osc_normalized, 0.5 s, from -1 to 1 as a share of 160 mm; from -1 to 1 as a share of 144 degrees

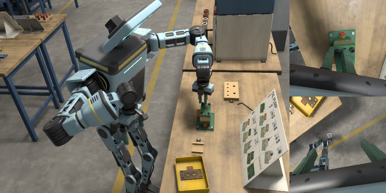R 340 -360 321, -1 0 -100, 0 -100 0, 110. L 424 198 116, 0 0 -100, 100 2 0, 20. Base. Camera 956 -1090 1196, -48 65 -59, 85 52 -11

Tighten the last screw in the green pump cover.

[0.000, 0.000, 0.000, 0.000, 0.000, 0.000, -1.00, -0.001, -0.003, -0.002, -0.002, -0.001, -0.322, 1.00, 0.000, 0.000, 0.000]
